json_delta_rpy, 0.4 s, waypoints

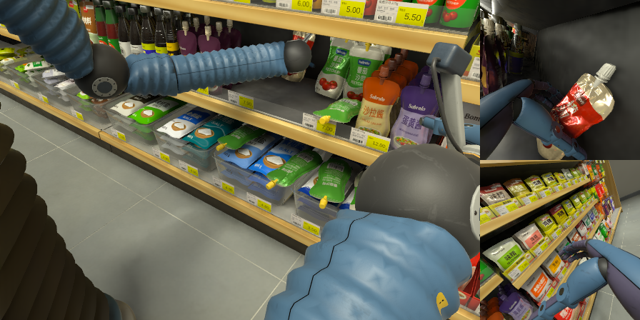R 798 -17 657, 45 86 -26, 89 -46 0, 116, tips 15 -27 139, 23 111 142, 6 111 142, -11 111 137. L 789 768 474, 59 64 -49, 69 -72 -9, 95, tips 12 21 141, 23 -89 142, 6 -89 142, -10 -93 137. Camera 468 -317 866, 10 81 -58, 99 -13 -2

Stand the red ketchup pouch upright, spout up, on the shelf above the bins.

{"right": {"position": {"x": -0.1, "y": -0.1, "z": 0.2}, "rotation": {"roll": 0.0, "pitch": -0.1, "yaw": 0.0}}, "left": {"position": {"x": 3.1, "y": -1.2, "z": 2.3}, "rotation": {"roll": -4.7, "pitch": 5.8, "yaw": 1.1}, "thumb": {"thumb_x": 0.4, "thumb_y": -0.7, "thumb_z": 0.5}, "index": {"index_x": 0.1, "index_y": 0.0, "index_z": 0.0}, "middle": {"middle_x": 0.0, "middle_y": -0.2, "middle_z": 0.0}, "ring": {"ring_x": 0.0, "ring_y": -0.2, "ring_z": -0.5}}}
